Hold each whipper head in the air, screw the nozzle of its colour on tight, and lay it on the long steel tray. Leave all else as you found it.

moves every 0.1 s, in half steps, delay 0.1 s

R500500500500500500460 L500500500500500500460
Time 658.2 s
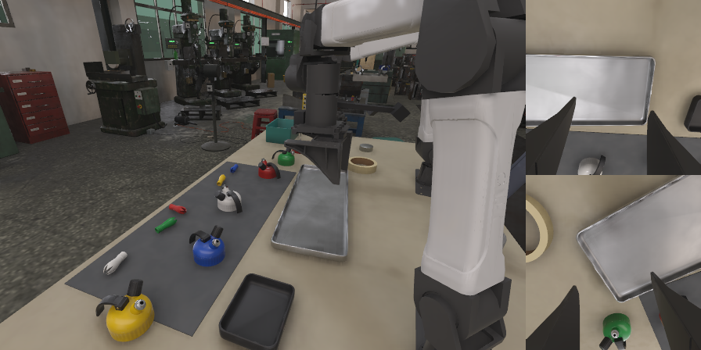C525 R552566446501600499455499411075 L536555373501600500452501412075

R492494497504500501460 L483492500505504504460
R479488494509500503460 L459480502513508511460
R460474488516500510500 L428468499521512518500
R435460479521498518500 L397460497527516525500
R417442466523496525500 L373450492533518531500
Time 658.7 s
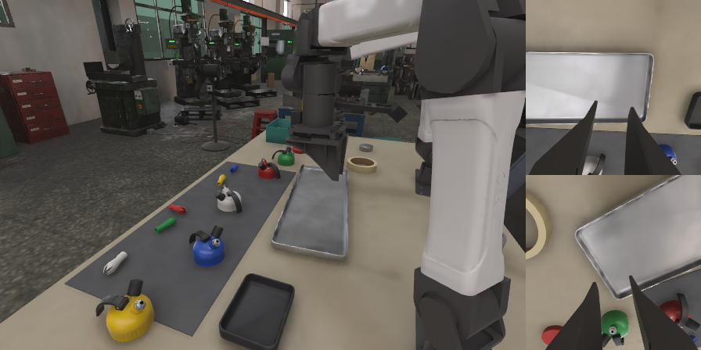C525 R550564446499600502456501410033 L533555372500600501451501413033

R412430455523496530500 L359442485534520536500
R417422447522496533500 L354440475531520539500
R427418437520496533500 L353440464527518542500
R438420435516496531500 L355440454522516544500
R448424439513496528500 L363436444517516547500
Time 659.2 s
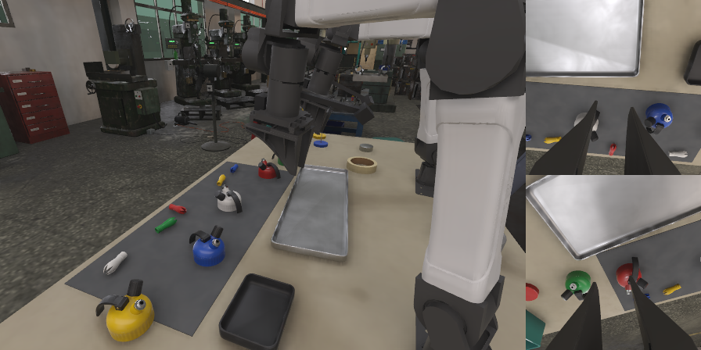C525 R534551436477597512462502408033 L510549367486598516447506416033

R461440450509498522500 L375430440515514546500
R472460465505500515500 L390430439512510545500
R487480478504500508500 L413434447510506538500
R493494489504502501500 L440446459509502529500
R497502497 L462458476
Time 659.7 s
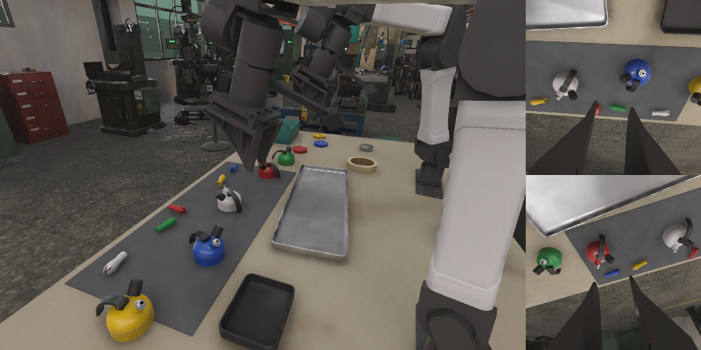C525 R528540428462592513465499406033 L492542356469593521444501417033

L477468487
L484472496504502512500
hold
L487474500
R481514506511494500500 L473486511503502514500
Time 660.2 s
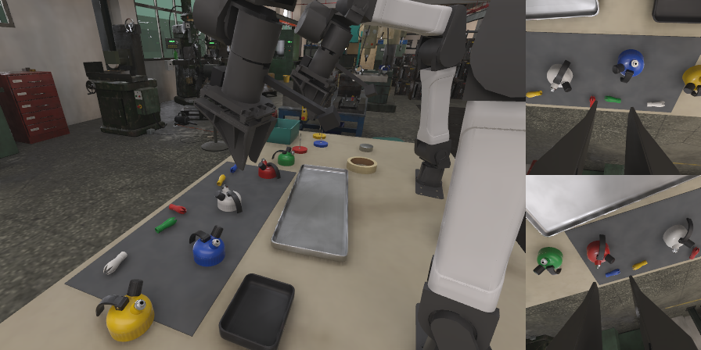C525 R528540427463592514465500406033 L489540354466591522444500417033

R456534516522480504500 L450504533502504518500
R423558530540464506500 L417518559504504525500
R387582542557450508500 L384532586506504532500
R367608552571440502500 L359550607506504536500
R356628557582436498500 L348560622507502539500
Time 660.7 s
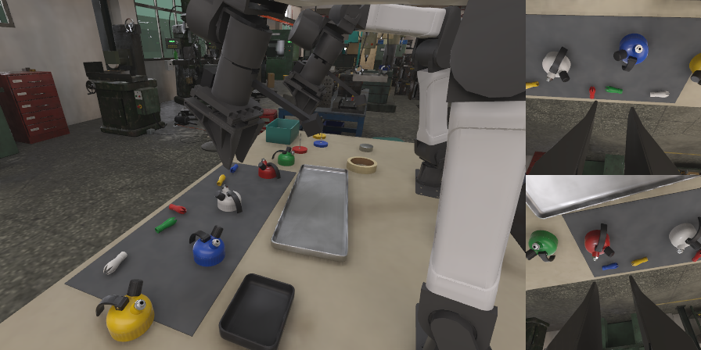C525 R521545430459589521476512404033 L482543360460589523444497417033

R367634556584438492500 L348564626508502541500
R388632551579442488500 L353566630510500544500
R420614539564454487500 L360570628512500545500
R450592527545468487500 L367574628510500542500
R471566515529480489500 L377578622509500539500
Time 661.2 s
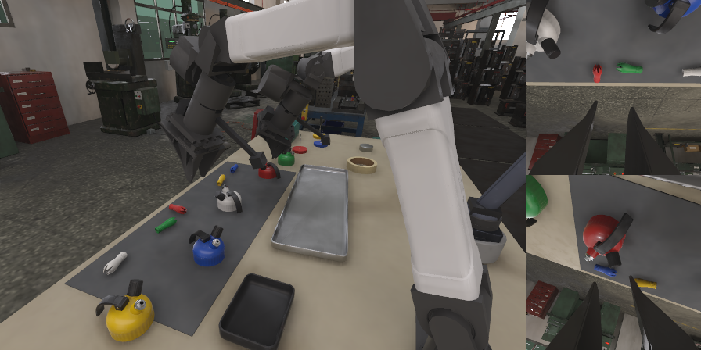C525 R503568438456580541508549413033 L461558378447581525444490417033

R484540509 L392584612509500535500
L418580587505500527500
L449568560500500517500
L469546540
R502520501506498496500
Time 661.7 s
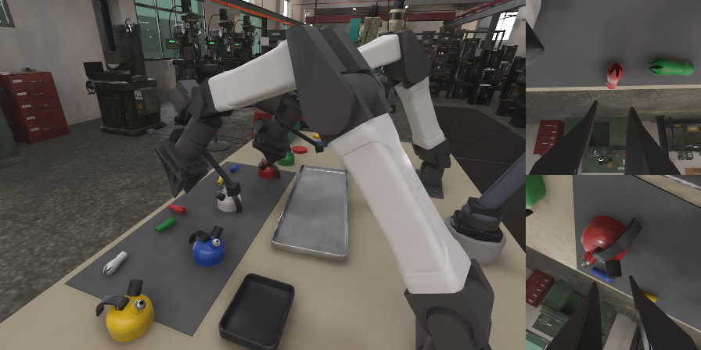C525 R501572439455578544514555417033 L448575393439574527446485417033

R502520501
hold
hold
R492520504503498497500 L483512505501498504500
R477520511499500502500 L479530494501492503500
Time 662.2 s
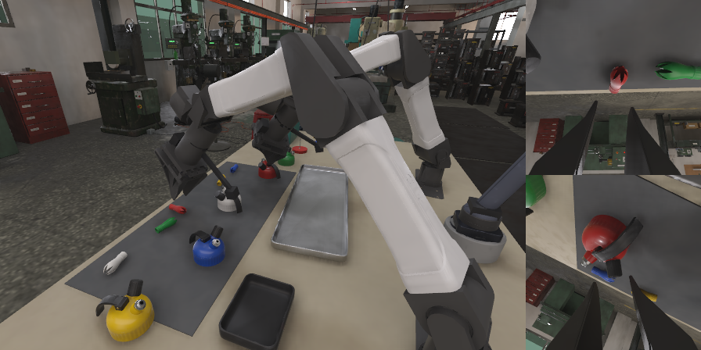C525 R500572439455578544514555417033 L447576394437573527446484417033

R464528517497500503500 L472548490502488501500
R453540524 L470562489502488501500
R451546525 L474574490500488500500
R455548524 L479576486
R466542518 L489570483497492497500
